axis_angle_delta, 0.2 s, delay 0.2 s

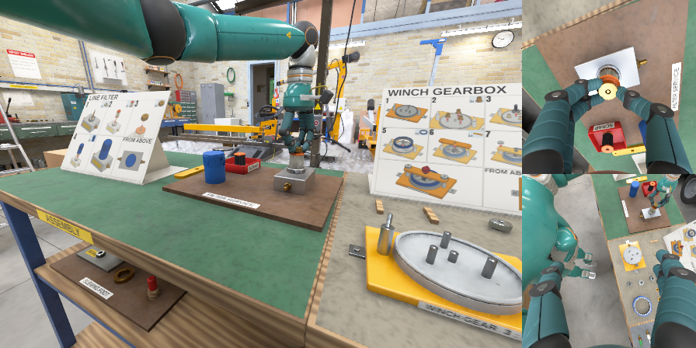R 366 -109 466, -10 62 -78, 99 17 1, 126, tips 0 -75 146, 12 74 147, -12 74 147. L 593 372 117, 1 0 -100, -100 2 -1, 15, tips 0 17 144, 12 -17 145, -12 -13 144. Base. Head 46 17. Camera 172 67 205, 66 69 -30, 72 -70 0

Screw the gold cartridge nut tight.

right position: 0.0 0.0 0.0
left position: 0.1 -0.2 0.2; rotation: -0.22 0.22 0.95 1.4; gripper: 0.2; thumb: 0.0 -0.3 -0.1; index: 0.0 0.3 -0.1; middle: 0.0 0.2 -0.1
base: 0.0 0.0 0.0
head: -0.1 -0.1
